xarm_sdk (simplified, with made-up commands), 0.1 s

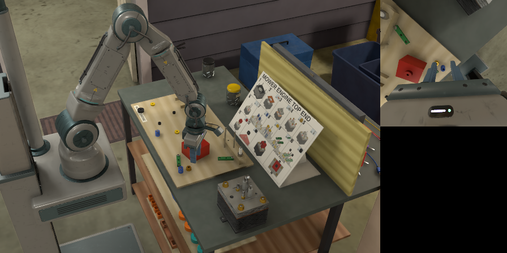R 444 -62 832, 0 0 -100, -68 -74 0, 34. Base. Camera -26 -1170 1926, 29 73 -62, 93 -38 0
arm.set_servo_cartesian([444.2, -61.9, 832.5, 179.8, -0.2, -42.5])
arm.set_gripper_position(265)
base.move(0.0, 0.0, 0.0)

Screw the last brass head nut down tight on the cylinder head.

arm.set_servo_cartesian([438.2, -27.8, 806.4, 179.9, -0.2, -24.8])
